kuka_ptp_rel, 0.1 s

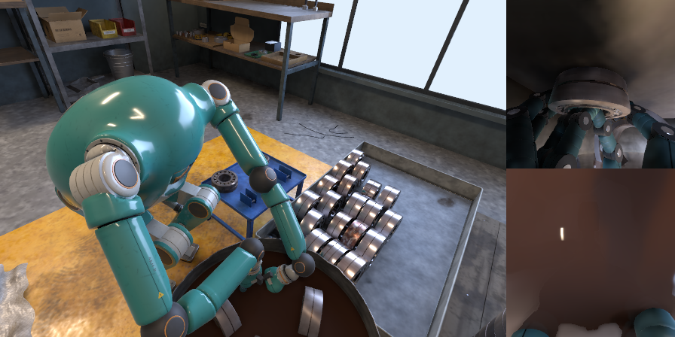R joints 77 43 -64 105 42 -83 4, 442 -85 225, 1 1 -100, 31 95 1, 4, tips 0 -10 145, 12 11 147, -12 10 147. L joints 101 6 -79 21 -69 81 -38, 440 -83 211, -65 -28 -71, 40 -91 -1, 92, tips 0 54 145, 12 -56 147, -12 -54 147. Torso joints 68. Base. Camera 575 -547 1114, -24 76 -60, 94 34 5

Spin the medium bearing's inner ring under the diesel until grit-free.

R: PTP_REL {A1 2.03, A2 0.82, A3 -2.87, A4 0.10, A5 1.17, A6 1.78, A7 -11.14}
R: GRIP(44.4)
L: GRIP(76.9)
